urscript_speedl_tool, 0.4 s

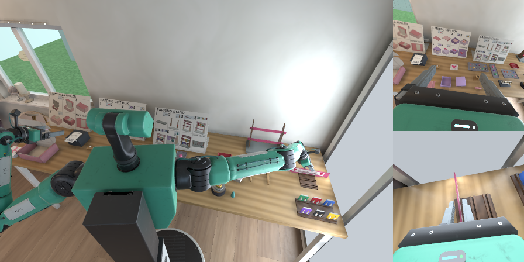R 729 1019 808, 65 74 -16, -24 0 -97, 20. L -713 607 726, 26 53 81, 95 0 -31, 110. Base. Camera 1096, -1 65 76, 100 2 0

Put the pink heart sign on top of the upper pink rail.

speedl(in_tool([-0.036, 0.002, 0.041, 0.00, 0.00, 0.00]), a=5) # right
rq_move(209) # right
speedl(in_tool([0.000, 0.000, -0.001, 0.00, 0.00, 0.00]), a=5) # left
rq_move(0) # left
set_base([0.000, 0.000, 0.000])
